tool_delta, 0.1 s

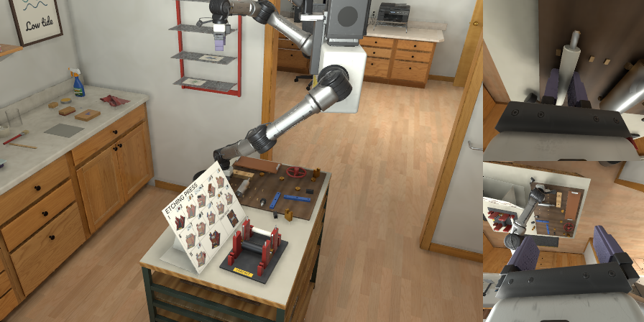R -95 496 1936, 0 100 0, 5 0 100, 94. L -84 1166 1763, 0 100 1, 94 0 -35, 19. Base. Camera 1195, 0 50 86, 100 -1 0

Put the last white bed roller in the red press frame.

R500500500 L488516471500500494481 B500500500
